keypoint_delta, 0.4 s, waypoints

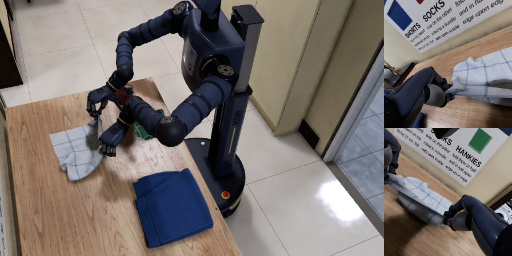R -336 1171 1107, -21 95 -24, -83 -30 -46, 0, tips 14 43 125, 23 51 126, 7 51 126, -13 47 121, -28 49 109. L -262 1171 920, -18 98 -9, 62 18 77, 0, tips 15 -35 125, 22 -49 125, 2 -47 126, -12 -46 122, -28 -48 109. Base. Camera 2046, 5 74 67, 100 -6 0

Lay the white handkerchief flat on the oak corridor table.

R553537521489497497483492493t505533483i496479490m498489495l500500500 L544536523502500491502499491t504464483i496519491m503510494l500500500 B500500500
